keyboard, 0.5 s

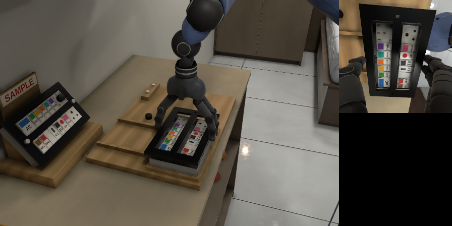R 45 597 858, 2 100 0, 94 -2 -34, 150, tips 0 -89 176, 15 84 179, -15 83 178. Base. Camera 697, -1 54 84, 100 1 0

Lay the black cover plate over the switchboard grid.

> d5 f3 s2 x15
